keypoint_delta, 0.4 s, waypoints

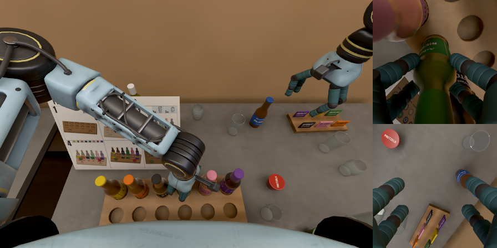R 330 344 300, -10 99 -5, -49 -1 87, 66, tips 18 -41 131, 19 41 131, -19 41 131, -19 -41 131. L -6 515 118, 0 100 0, -47 0 -88, 30, tips 19 23 130, 19 -24 131, -19 -25 131, -19 24 131. Base. Head 0 57. Camera 1468, 0 84 54, 100 0 0

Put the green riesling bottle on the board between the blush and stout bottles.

R500500500502500496498500504i500500500m500500500r500500500 L500480500488499477512499523t500519500i500481500m500481500r500519500 B500500500 E500500
